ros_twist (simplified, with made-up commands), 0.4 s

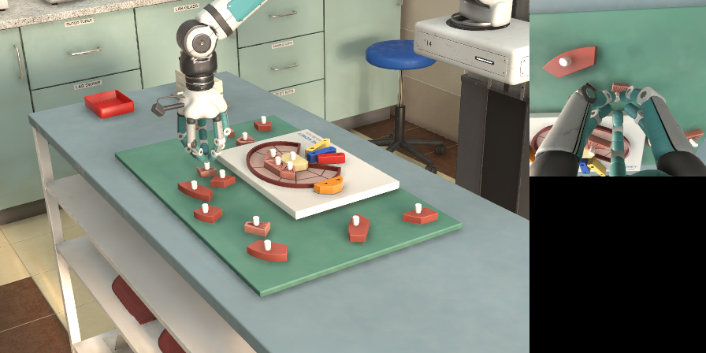R 738 -114 907, 0 0 -100, -85 -53 0, 22, tips 0 -19 146, 18 -6 147, 11 16 147, -11 16 147, -18 -6 147. Base. Camera 1436 1347 1586, -45 -79 -42, -86 52 -4

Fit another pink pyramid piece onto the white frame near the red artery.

twist: {linear: {x: 0.000, y: 0.004, z: -0.032}, angular: {x: 0.00, y: 0.00, z: 0.00}}
gripper: {position: 0.015}
thumb: {thumb_x: 0.000, thumb_y: 0.012, thumb_z: 0.002}
index: {index_x: -0.011, index_y: 0.005, index_z: 0.000}
middle: {middle_x: -0.007, middle_y: -0.010, middle_z: 0.000}
ring: {ring_x: 0.007, ring_y: -0.010, ring_z: 0.000}
little: {little_x: 0.012, little_y: 0.004, little_z: 0.002}
cmd_vel: {linear: {x: 0.000, y: 0.000}, angular: {z: 0.000}}
